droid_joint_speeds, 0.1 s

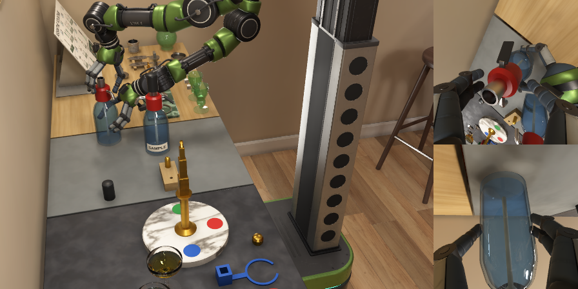R joints -16 8 66 -67 -37 -33, 668 -103 76, 74 32 -59, -40 92 0, 76, tips 0 -46 145, 12 47 146, -12 46 146. L joints -30 52 33 16 -94 61, 665 -102 202, 32 19 -93, -80 -47 -37, 73, tips 0 46 145, 12 -45 146, -12 -45 147. Torso joints 755. Base. Camera 653 1363 951, -20 -80 -57, -97 24 0

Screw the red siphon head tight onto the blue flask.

[0.00, 0.00, 0.00, 0.00, 0.00, 0.00, 0.52, 0.000, 0.000, 0.000, 0.000, 0.000, 0.000, 0.000, 0.000, 0.000, 0.00, 0.03, -0.07, 0.00, 0.03, -0.01, 0.41, 0.000, 0.000, 0.000, 0.000, 0.000, 0.000, 0.000, 0.000, 0.000, 0.000, 0.000, 0.000, 0.00]
